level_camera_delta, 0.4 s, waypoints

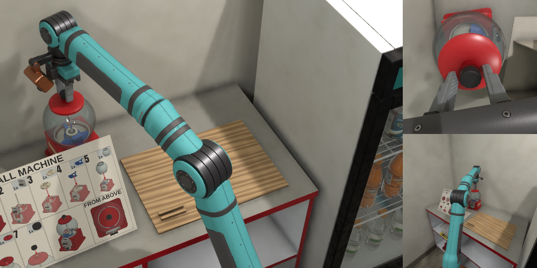R -376 1287 1400, -6 100 -5, 65 0 -76, 38. Base. Camera 1569, 1 72 69, 100 -2 0

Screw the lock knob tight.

R500500499500481499462 B500500500
